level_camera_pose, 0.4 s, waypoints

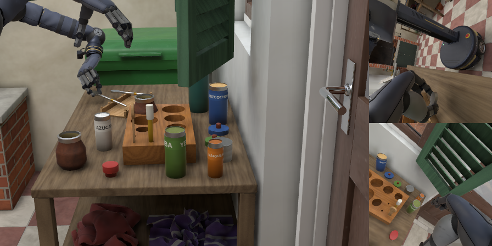R -196 239 1198, 0 100 0, 100 0 2, 96, tips 15 -12 123, 21 106 124, 4 106 125, -13 107 122, -28 104 102. L -333 544 1802, 40 87 -28, 57 0 82, 9, tips 15 -30 124, 16 -63 125, 7 -45 63, -10 -43 56, -22 -42 51. Base. Camera 1321, -1 35 94, 100 1 0
R451560550500600500600500502096t500500500i500500500m500500500r500500500l500500500 L417636701540587472557500582009t500500500i500500500m500500500r500500500l500500500 B500500500

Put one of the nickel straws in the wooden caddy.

L418615699540588473555501583000t501490497i501510497
